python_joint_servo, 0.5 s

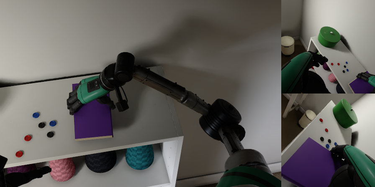R joints 66 48 -34 94 69 -87 -15, 567 -264 68, 10 -16 -98, 75 66 -3, 96, tips 16 -13 122, 21 110 121, 4 109 125, -13 109 120, -28 103 103. L joints 91 42 -40 109 78 -91 107, 480 69 287, 13 -81 -57, -89 -35 29, 96, tips 15 12 123, 21 -106 124, 4 -106 125, -13 -107 122, -28 -104 102. Torso joints 296. Camera 33 301 1104, 34 -52 -78, -83 -56 1
right.servo_j([1.153, 0.845, -0.591, 1.638, 1.196, -1.525, -0.270])
right.gripper.move(0.096)
right.move_thumb(0.016, -0.013, 0.122)
right.move_index(0.021, 0.110, 0.121)
right.move_middle(0.004, 0.109, 0.125)
right.move_ring(-0.013, 0.109, 0.120)
right.move_little(-0.028, 0.103, 0.103)
left.servo_j([1.596, 0.740, -0.707, 1.901, 1.363, -1.589, 1.876])
left.gripper.move(0.096)
left.move_thumb(0.015, 0.012, 0.123)
left.move_index(0.021, -0.106, 0.124)
left.move_middle(0.004, -0.106, 0.125)
left.move_ring(-0.013, -0.107, 0.122)
left.move_little(-0.028, -0.104, 0.102)
torso.move(0.296)

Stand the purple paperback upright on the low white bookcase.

right.servo_j([1.204, 0.955, -0.680, 1.873, 0.959, -1.546, -0.215])
right.gripper.move(0.093)
right.move_thumb(0.011, 0.002, 0.124)
right.move_index(0.021, 0.100, 0.124)
right.move_middle(0.005, 0.094, 0.127)
right.move_ring(-0.013, 0.105, 0.121)
